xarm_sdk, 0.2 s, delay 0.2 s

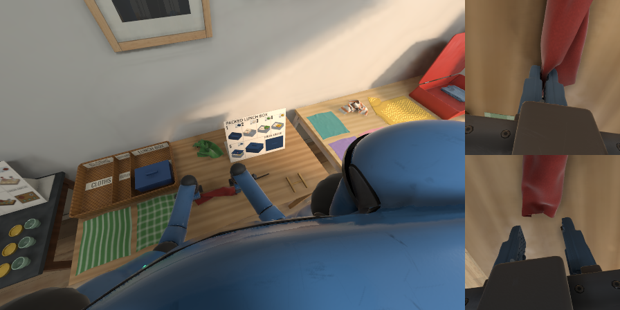R 384 -160 837, 0 0 -100, 100 -8 0, 47. L 428 77 794, 0 0 -100, -100 1 0, 8. Base. Camera 94 -24 1726, 49 -18 -85, -35 -94 0
right.set_servo_cartesian([383.9, -160.5, 837.0, -179.8, 0.0, 85.3])
right.set_gripper_position(423)
left.set_servo_cartesian([428.0, 77.4, 793.6, 180.0, 0.1, -90.5])
left.set_gripper_position(69)
base.move(0.0, 0.0, 0.0)

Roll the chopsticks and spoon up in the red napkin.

right.set_servo_cartesian([375.0, -154.6, 823.0, -179.8, 0.1, 72.9])
right.set_gripper_position(388)
left.set_servo_cartesian([428.0, 77.4, 793.7, 180.0, 0.1, -90.4])
left.set_gripper_position(71)
base.move(0.0, 0.1, 0.0)
